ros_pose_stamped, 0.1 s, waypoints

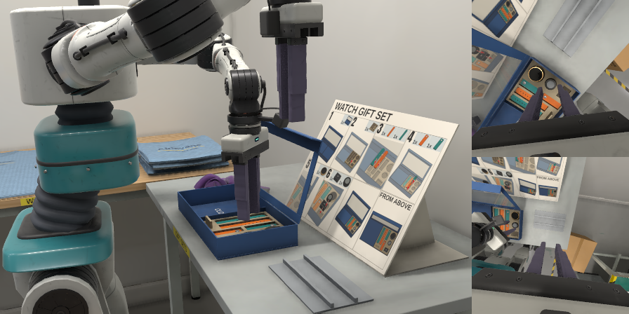R 369 -330 313, 0 0 -100, 8 -100 0, 26. L 348 -116 81, 0 0 -100, -65 -76 0, 39. Base. Camera 84 -1127 447, 23 95 -23, 97 -24 -4
right_pose: {position: {x: 0.3694, y: -0.3300, z: 0.3132}, orientation: {x: -0.999, y: -0.042, z: 0.001, w: 0.001}}
right_gripper: {position: 0.0257}
left_pose: {position: {x: 0.3477, y: -0.1159, z: 0.0806}, orientation: {x: 0.939, y: -0.344, z: 0.002, w: 0.002}}
left_gripper: {position: 0.0388}
base: {forward: 0.0000, left: 0.0000, turn_left: 0.000}

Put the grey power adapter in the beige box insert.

right_pose: {position: {x: 0.3694, y: -0.3295, z: 0.3132}, orientation: {x: -0.999, y: -0.042, z: -0.003, w: 0.000}}
left_pose: {position: {x: 0.3451, y: -0.0394, z: 0.0918}, orientation: {x: 0.910, y: -0.414, z: 0.030, w: 0.015}}
left_gripper: {position: 0.0418}
base: {forward: 0.0000, left: 0.0001, turn_left: 0.000}
